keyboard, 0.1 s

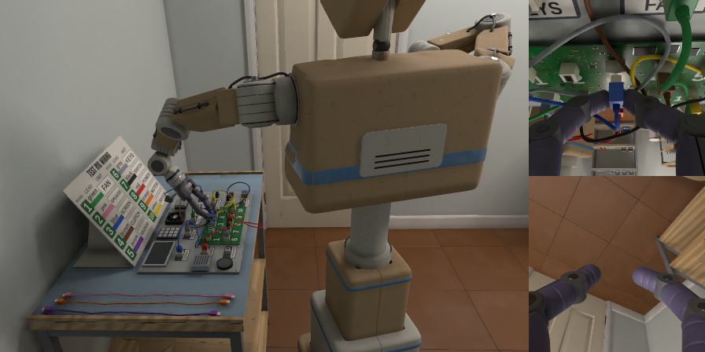R 437 541 1277, -7 98 16, -89 0 -45, 26, tips 0 -21 146, 0 21 147. L -216 714 1168, 60 80 -7, 8 3 100, 5, tips 0 11 145, 0 -11 146. Base. Camera 772, -2 45 89, 100 5 0

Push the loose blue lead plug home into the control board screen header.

L> d1 x5
